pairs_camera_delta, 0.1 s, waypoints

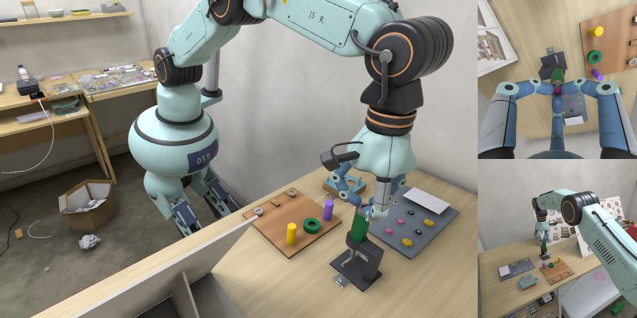R 214 83 470, 3 85 52, 18 -52 84, 16, tips 0 -16 133, 15 8 133, -13 8 133. Base. Camera 478, -4 -85 -53

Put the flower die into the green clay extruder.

position x=+0 y=+1 z=+0 rotation rx=-0.4 ry=+0.3 rz=-0.5 grip=+5 thumb thumb_x=+0 thumb_y=-3 thumb_z=+0 index index_x=+3 index_y=+1 index_z=+0 middle middle_x=-3 middle_y=+1 middle_z=+0 | base forward=+0 left=+0 turn_left=+0.0
